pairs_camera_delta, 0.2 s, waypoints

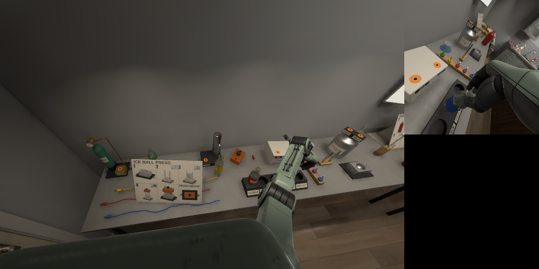R 584 178 882, 0 69 72, 99 -10 10, 20, tips 20 36 149, 28 74 150, 6 76 150, -16 69 146. Base. Head 83 46. Camera 982, 0 -69 -72

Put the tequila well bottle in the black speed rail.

position x=-7 y=-34 z=-35 rotation rx=+0.3 ry=-0.1 rz=+0.0 grip=+29 thumb thumb_x=-1 thumb_y=-15 thumb_z=+0 index index_x=-1 index_y=+16 index_z=+0 middle middle_x=+0 middle_y=+15 middle_z=+0 ring ring_x=+0 ring_y=+16 ring_z=+0 | base forward=-1 left=+0 turn_left=+0.0
